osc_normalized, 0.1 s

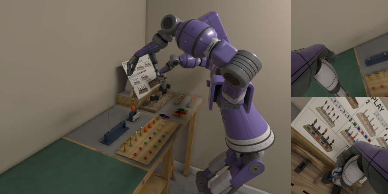R 461 -463 177, -5 -16 -99, 96 -26 -1, 17, tips 15 29 124, 24 61 126, 6 61 125, -10 40 63. L 433 299 463, 0 0 -100, -100 0 0, 96, tips 15 12 123, 21 -106 124, 4 -106 125, -13 -107 122. Base. Camera 249 1140 711, 19 -90 -38, -98 -22 3

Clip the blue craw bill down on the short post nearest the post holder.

[-0.005, -0.012, 0.042, 0.000, 0.000, 0.000, 0.96, 0.000, 0.000, 0.000, -0.001, -0.005, -0.006, 0.000, -0.006, 0.000, 0.000, 0.000, -0.006, 0.000, 0.000, 0.000, 0.000, 0.000, 0.000, -1.00, 0.000, 0.000, 0.000, 0.000, 0.000, 0.000, 0.000, 0.000, 0.000, 0.000, 0.000, 0.000, 0.000, 0.000, 0.000]
